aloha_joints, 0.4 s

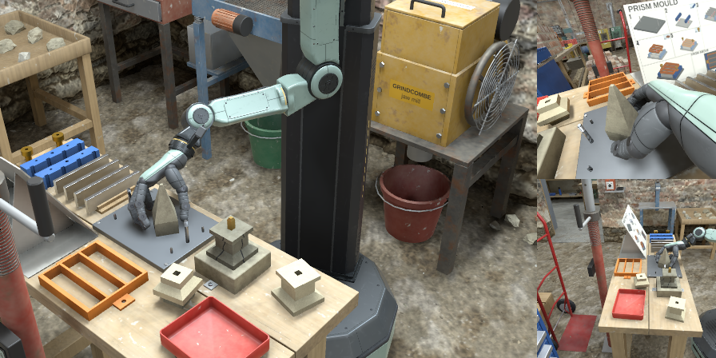R joints 45 -10 99 38 -46 9, 510 -215 40, 56 41 -72, 58 -81 -1, 71, tips 20 12 149, 31 100 150, 8 104 150, -14 48 77. Torso joints 729. Camera 1648 457 1023, -78 -28 -56, -34 94 0
[0.780, -0.171, 1.726, 0.660, -0.810, 0.159, 0.62, 0.020, 0.012, 0.149, 0.031, 0.100, 0.150, 0.008, 0.104, 0.150, -0.014, 0.048, 0.077, 0.729]

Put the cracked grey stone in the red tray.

[0.882, -0.135, 1.878, 0.720, -1.088, 0.110, 0.79, 0.020, 0.000, 0.149, 0.031, 0.113, 0.150, 0.008, 0.114, 0.150, -0.014, 0.048, 0.080, 0.729]
